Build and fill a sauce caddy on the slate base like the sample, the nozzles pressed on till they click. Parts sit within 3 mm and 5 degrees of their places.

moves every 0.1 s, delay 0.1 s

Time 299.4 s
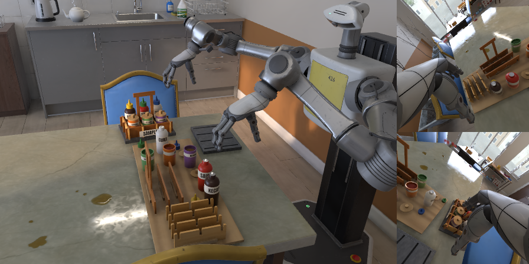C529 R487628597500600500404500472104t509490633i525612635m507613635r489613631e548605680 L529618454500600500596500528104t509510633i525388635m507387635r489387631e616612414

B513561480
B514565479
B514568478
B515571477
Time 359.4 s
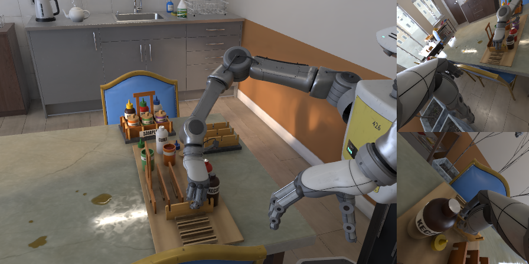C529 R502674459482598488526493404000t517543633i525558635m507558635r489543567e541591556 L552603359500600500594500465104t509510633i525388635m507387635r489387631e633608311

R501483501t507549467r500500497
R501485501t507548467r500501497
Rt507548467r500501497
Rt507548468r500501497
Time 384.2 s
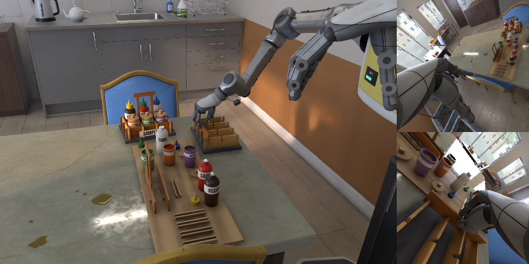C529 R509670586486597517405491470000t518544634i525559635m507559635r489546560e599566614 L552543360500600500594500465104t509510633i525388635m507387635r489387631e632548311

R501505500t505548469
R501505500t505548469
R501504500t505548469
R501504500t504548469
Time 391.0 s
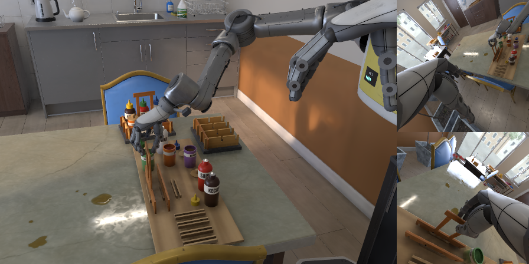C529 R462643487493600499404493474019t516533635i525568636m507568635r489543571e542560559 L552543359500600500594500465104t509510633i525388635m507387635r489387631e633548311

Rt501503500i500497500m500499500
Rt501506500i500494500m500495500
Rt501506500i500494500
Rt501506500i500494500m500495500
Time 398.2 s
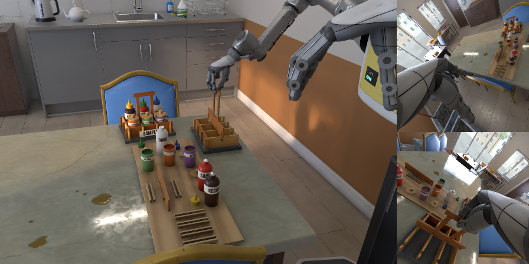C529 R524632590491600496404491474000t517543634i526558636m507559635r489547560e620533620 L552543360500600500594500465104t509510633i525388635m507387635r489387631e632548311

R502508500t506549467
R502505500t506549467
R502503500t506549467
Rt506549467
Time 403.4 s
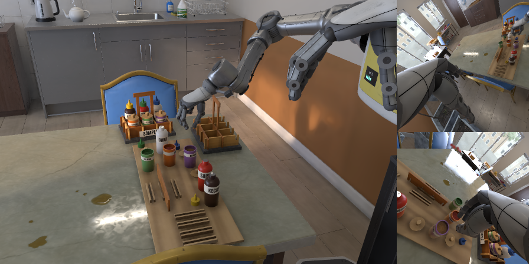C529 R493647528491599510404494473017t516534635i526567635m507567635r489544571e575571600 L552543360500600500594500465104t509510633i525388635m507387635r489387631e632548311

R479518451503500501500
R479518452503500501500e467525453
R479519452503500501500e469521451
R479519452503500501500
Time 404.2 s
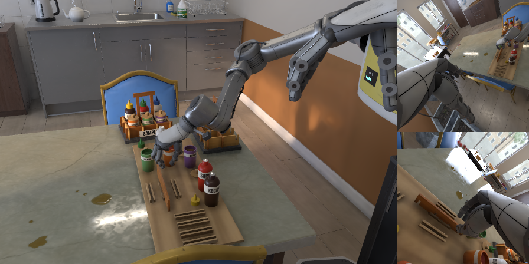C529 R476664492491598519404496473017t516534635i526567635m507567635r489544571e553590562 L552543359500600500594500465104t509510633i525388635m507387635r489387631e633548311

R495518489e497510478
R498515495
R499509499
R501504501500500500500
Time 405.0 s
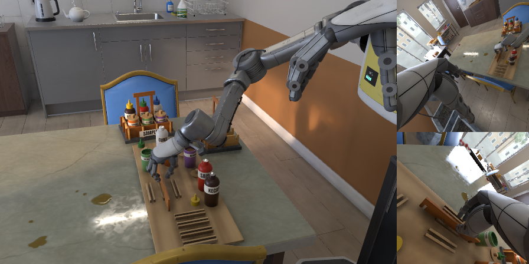C529 R474670489491598519404496473017t516534635i526567635m507567635r489544571e552593555 L552543359500600500594500465104t509510633i525388635m507387635r489387631e633548311

R500499501
R499499502
hold
hold
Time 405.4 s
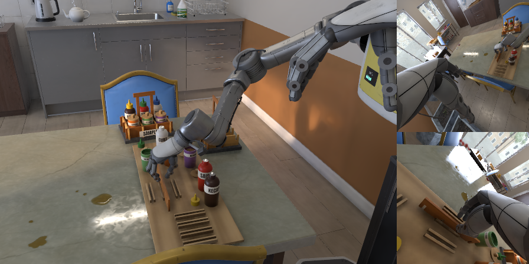C529 R473670489491598519404496473017t516534635i526567635m507567635r489544571e552593555 L552543359500600500594500465104t509510633i525388635m507387635r489387631e633548311

hold
R502502501499501502500
R502505501499501503500
R502510502
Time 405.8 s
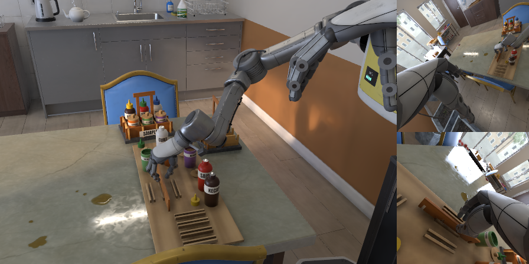C529 R473672489488598519404493474017t516534635i526567635m507567635r489544571e553595555 L552543359500600500594500465104t509510633i525388635m507387635r489387631e633548311

R501512502
R501512501
R501509501
R501504501
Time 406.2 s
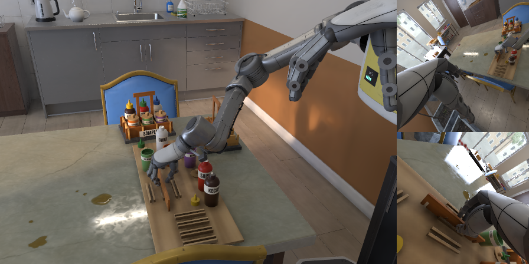C529 R473676489488598519404493474017t516534635i526567635m507567635r489544571e554598554 L552543359500600500594500465104t509510633i525388635m507387635r489387631e633548311

hold
hold
Rt500503500i500498500m500498500
Rt501506500i500495500m500495500
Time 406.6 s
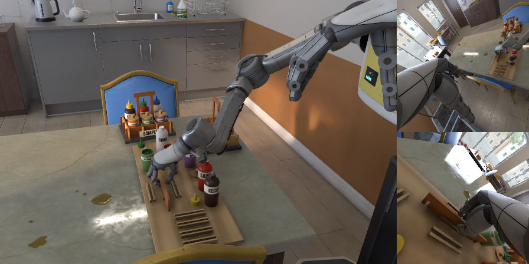C529 R474677489488598519404493474014t516536635i526566635m507566635r489544571e555598554 L552543359500600500594500465104t509510633i525388635m507387635r489387631e633548311

Rt501506500m500495500
Rt501506500i500495500m500495500
Rt501505500i500495500m500495500
Rt501505500i500495500m500495500
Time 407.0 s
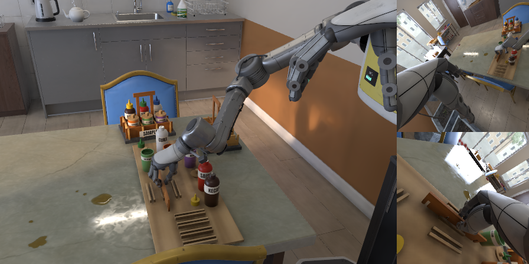C529 R474677489488598519404493474003t517541635i526560636m507561636r489544571e555598554 L552543359500600500594500465104t509510633i525388635m507387635r489387631e633548311

Rt501510496i499495498m499495497
Rt504531485i496486494m498487492r500500498
Rt507548470i494478488m498478486r500500497
Rt508551465i494474486m498475484r500500497
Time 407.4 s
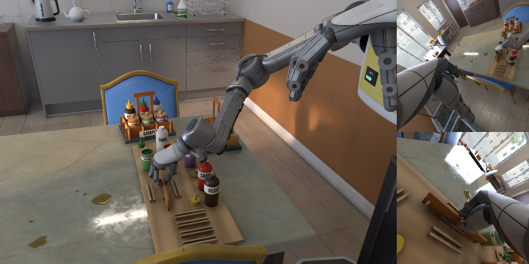C529 R474677489488598519404493474000t517544634i526559635m506559635r489544569e555598554 L552543359500600500594500465104t509510633i525388635m507387635r489387631e633548311

R501498501t508550466r500500497
R501494501t508549466r500500497
R500489501t507549466r500500497
R500485501t507549466r500501497
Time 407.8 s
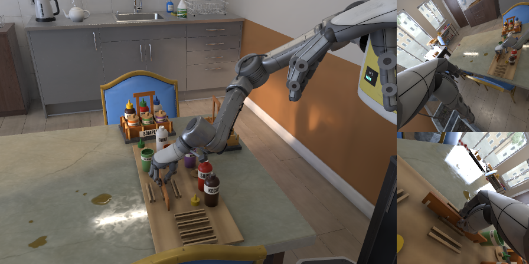C529 R473675489488598519404493474000t518544634i525559635m507560635r489544566e554597554 L552543359500600500594500465104t509510633i525388635m507387635r489387631e633548311

R501484501t507549467r500501497
R501489501t507549466i494473485r500501497
Rt507549467r500501497
Rt507549466
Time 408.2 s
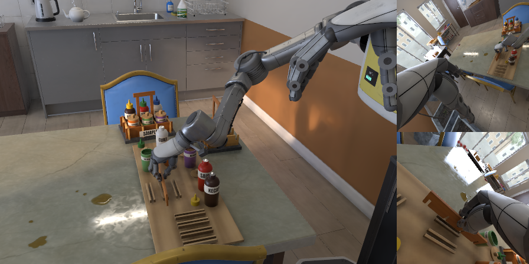C529 R473671489488598519404493474000t518544634i526559635m507559635r489545562e554595556 L552543359500600500594500465104t509510633i525388635m507387635r489387631e633548311

Rt507549467r500501499
R501497501t507549467r500501499e497496499
R501491501t507549467
R502484502t507549467
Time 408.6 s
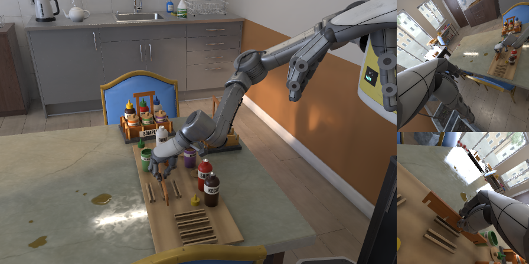C529 R473670489488598519404493474000t518544634i526559635m507559635r489546560e553594556 L552543359500600500594500465104t509510633i525388635m507387635r489387631e633548311

R504476507t507549467
R507469513t507549467
R511461520t507549467e500476528
R516457526t507549467e503472535
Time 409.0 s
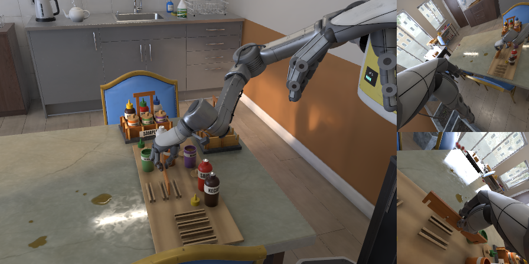C529 R477655495488598518404493474000t518544634i526559635m507559635r489546560e553587565 L552543359500600500594500465104t509510633i525388635m507387635r489387631e633548311

R521462535500500500500t506548467e509473541
R524469541t506548467
R526476546t506548467
R527480547500499500500t506548467
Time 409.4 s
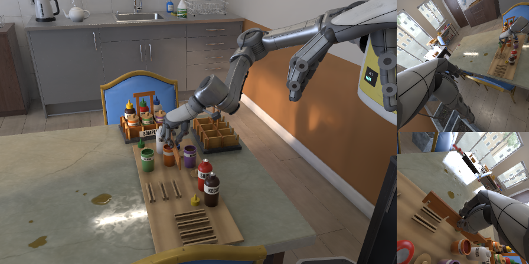C529 R486644509487597518404492474000t518544634i526559635m507559635r489546560e560577583 L552543360500600500594500465104t509510633i525388635m507387635r489387631e633548311

R528483548t506548467
R528482548t506548467e530472541
R528482548t506548467
R528482548t506548467
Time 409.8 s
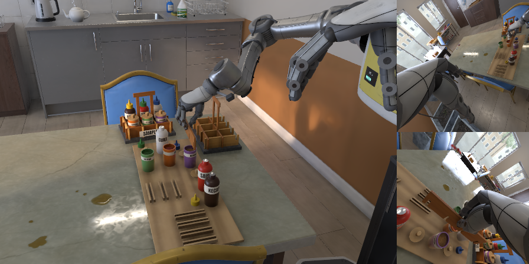C529 R499636530486597518404491473000t518544634i526559635m507559635r489546560e574567600 L552543360500600500594500465104t509510633i525388635m507387635r489387631e632548311

R528483548499500499500t506548467
R529482548t506548467
R529482547500499500500t506548467
R528482547t506548467
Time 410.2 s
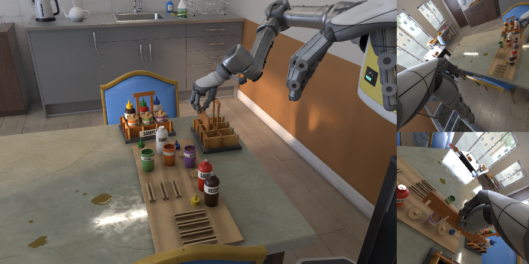C529 R510629547486598517404491472000t518544634i526559635m507559635r489546560e592553613 L552543360500600500594500465104t509510633i525388635m507387635r489387631e632548311

R527482547500500500500t506548467
R528483547t506548467
R528486548t506548467
R529491548t506548468
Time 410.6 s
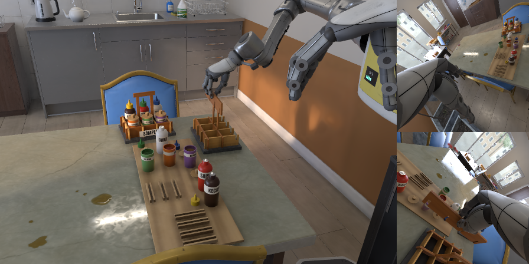C529 R522623566486597517404491472000t518544634i526559635m507559635r489546560e612535618 L552543360500600500594500465104t509510633i525388635m507387635r489387631e632548311

R528498548499500500500t505548468
R527505546t505548468
R525518543500499500500t505548468
R522531537t505548468
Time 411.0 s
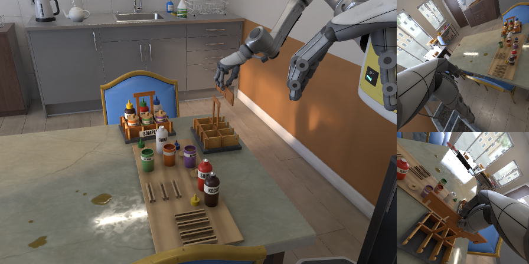C529 R533625585485597517405490471000t518544634i526559635m507559635r489546560e623522618 L552543360500600500594500465104t509510633i525388635m507387635r489387631e632548311

R518544529t505548468
R514549522t505548468
R509550512t505548468
R504548504t505548468e486539504
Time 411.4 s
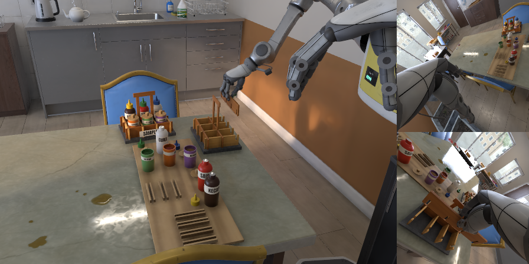C529 R540647594485598516405490471000t518544634i526559635m507559635r489546560e621532620 L552543360500600500594500465104t509510633i525388635m507387635r489387631e632548311

R501540500t505548468e486533502
R500529499t505548468
R502520500t505548468
R502514500t505548468
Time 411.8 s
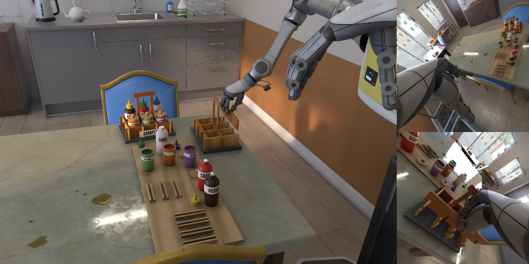C529 R539659594485598517405491471000t518544634i526559635m507559635r489546560e617544620 L552543360500600500594500465104t509510633i525388635m507387635r489387631e632548312

Rt505548468
R501501500t505548468
Rt505548468
Rt504548468
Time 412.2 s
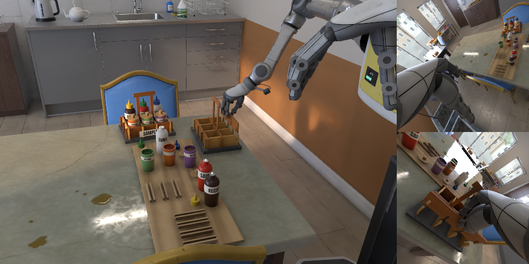C529 R540661594485598517405491471000t518544634i526559635m507559635r489546560e617546620 L552543360500600500594500465104t509510633i525388635m507387635r489387631e632548311

Rt504548468
Rt504548468
R501499499t504548468
Rt504548468
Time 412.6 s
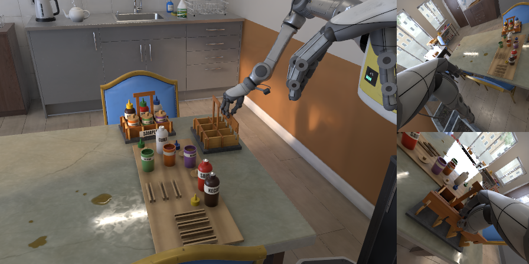C529 R540661594485597517405491471000t518544634i526559635m507559635r489546560e616546620 L552543360500600500594500465104t509510633i525388635m507387635r489387631e632548311

Rt504548468
Rt504548468
Rt504548468
Rt504548468
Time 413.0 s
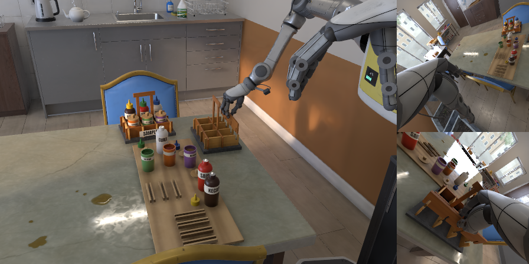C529 R540661594485597517405491471000t518544634i526559635m507559635r489546560e616546620 L552543360500600500594500465104t509510633i525388635m507387635r489387631e632548311

Rt504548469
R501500500500501501500t504547469
R501504500t504547469
R501511500t504548469
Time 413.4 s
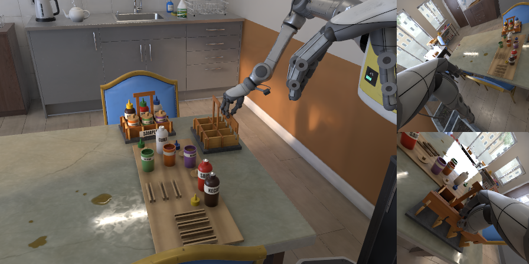C529 R540662594485597517405490472000t518544634i526559635m507559635r489546560e616546620 L552543360500600500594500465104t509510633i525388635m507387635r489387631e632548312

R501514500t504548469
R501513499t504547469
R501509500t504547469
R501506500t503547469
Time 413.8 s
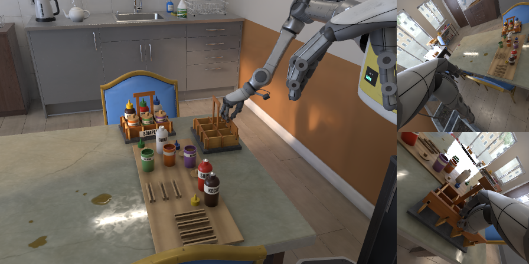C529 R539667594485597517405490472000t518544634i526559635m507559635r489546560e616552620 L552543360500600500594500465104t509510633i525388635m507387635r489387631e632548312

Rt503547469
Rt503547469
R501499500t503547469
Rt503547469
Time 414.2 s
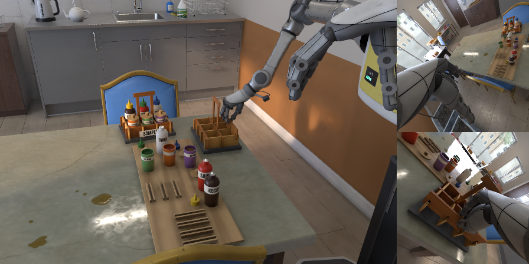C529 R540668594485597517405490472000t518544634i526559635m507559635r489546560e615552620 L552543360500600500594500465104t509510633i525388635m507387635r489387631e632548311

Rt503547469
R501500500t503547469
R501501500t503547469
R501502500t503547469
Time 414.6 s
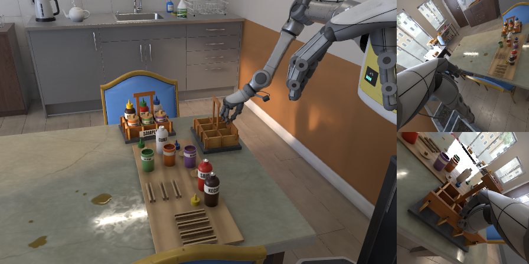C529 R540668594485597517405490472000t518544634i526559635m507559635r489546560e615553620 L552543360500600500594500465104t509510633i525388635m507387635r489387631e632548311

R501503499t503547469
R501504499t503547469
R501505500t503547469
R501505500t503547469
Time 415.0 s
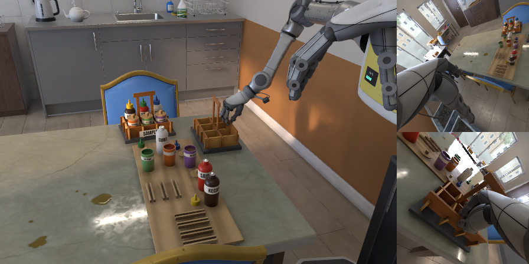C529 R540671594485597517405490472000t518544634i526559635m507559635r489546560e615555620 L552543360500600500594500465104t509510633i525388635m507387635r489387631e632548312

R501505500t503547469
R501505500t503547469
R501505500t502547469
R501505500t502547469
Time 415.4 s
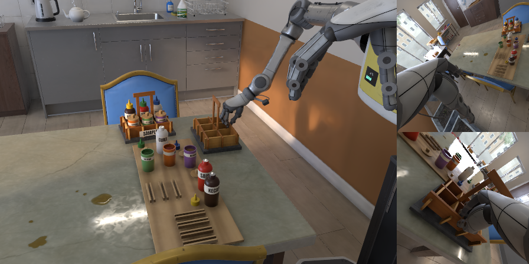C529 R540673594485597517405490472000t518544634i526559635m507559635r489546560e615557620 L552543360500600500594500465104t509510633i525388635m507387635r489387631e632548311

R501504500t502547469
R501504500t502547470
R501505500t502547470
R501504500t502547470
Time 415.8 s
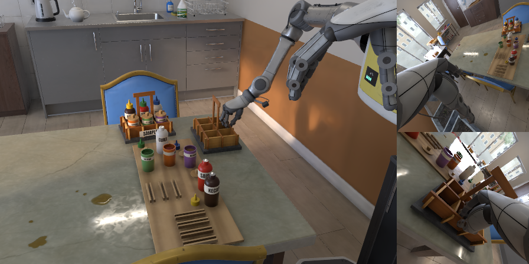C529 R540675594485597517405490472000t518544634i526559635m507559635r489546560e615559620 L552543360500600500594500465104t509510633i525388635m507387635r489387631e632548312

Rt502547470
Rt502547470
Rt502547470
Rt502547470
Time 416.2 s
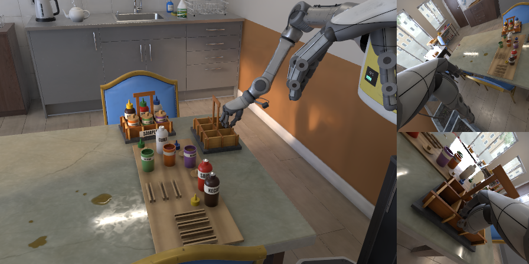C529 R540676594485597517405490472000t518544634i526559635m507559635r489546560e615560620 L552543360500600500594500465104t509510633i525388635m507387635r489387631e632548311

R501500500499500500500t499526488i497485493m499487493
R501499500t500499500i500499500m500499500
R501498500i500501500m500501500
R501498500
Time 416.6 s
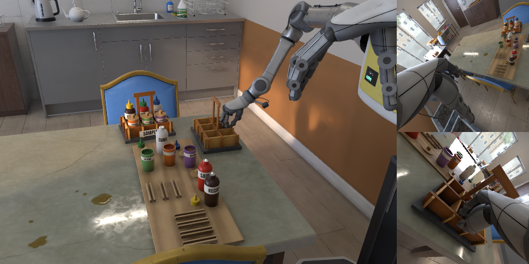C529 R540675594485598516405490472003t517541634i527560636m507560635r489546560e615560620 L552543360500600500594500465104t509510633i525388635m507387635r489387631e632548311

R501498500t500501499i499501499m500501499
Ri499501500
R501497500t499496500i499505500m500505500r500500501
R501496500t499491500i500509500m499509500r500498505
